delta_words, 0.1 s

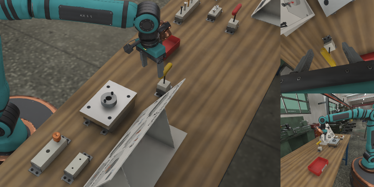R 62 889 954, 12 99 -2, -65 10 75, 77. Camera 1041, 1 73 68, 100 -2 0

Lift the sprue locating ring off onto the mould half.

R left 49 down 3 near 25 tipaway 1 cw 16 tipright 7
